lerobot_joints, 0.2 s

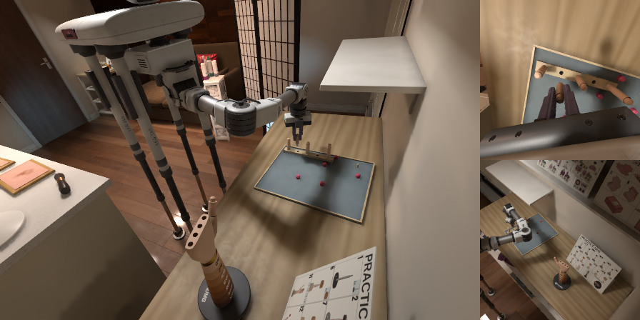R joints 16 88 -98 111 -94 83 -32, 597 293 111, 0 0 -100, 80 60 0, 15. Torso joints 664. Base. Camera 1012 -512 680, -57 56 -60, 76 63 -14
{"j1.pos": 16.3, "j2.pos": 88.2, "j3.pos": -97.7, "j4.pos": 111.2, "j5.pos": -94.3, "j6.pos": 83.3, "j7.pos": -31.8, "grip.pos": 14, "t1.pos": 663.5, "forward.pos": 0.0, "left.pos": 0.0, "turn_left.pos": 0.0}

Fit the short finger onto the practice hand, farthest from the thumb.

{"j1.pos": 22.1, "j2.pos": 91.8, "j3.pos": -93.8, "j4.pos": 114.7, "j5.pos": -89.7, "j6.pos": 86.1, "j7.pos": -33.5, "grip.pos": 0, "t1.pos": 663.5, "forward.pos": -0.1, "left.pos": -0.1, "turn_left.pos": 0.0}
